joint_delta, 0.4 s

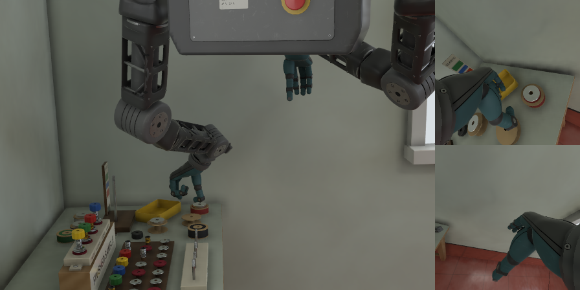R joints 42 2 -56 96 5 -96 56, 525 74 368, 0 0 -100, 100 0 0, 96, tips 15 -12 123, 21 106 124, 4 106 125, -13 107 122. L joints 11 16 -17 67 -19 -74 95, 497 387 47, 0 0 -100, -26 -97 0, 27, tips 17 -18 106, 16 -75 107, 6 -44 74, -10 -40 66. Torso joints 595. Base. Camera -1081 -275 591, 92 33 -21, 33 -94 -3

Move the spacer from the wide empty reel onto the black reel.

L350520575646502433571500t500500500i500500500m500500500r500500500 B500500500
